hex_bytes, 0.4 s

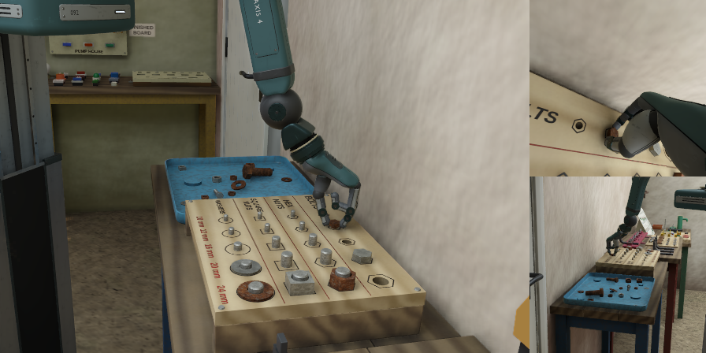R 151 396 929, -1 100 -3, 98 0 -18, 6, tips 16 32 124, 15 62 125, 6 43 68. Base. Camera 486, 1 32 95, 100 -5 0

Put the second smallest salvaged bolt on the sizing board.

800800800800800800E027FE79E80F7FE872813800800800800800800
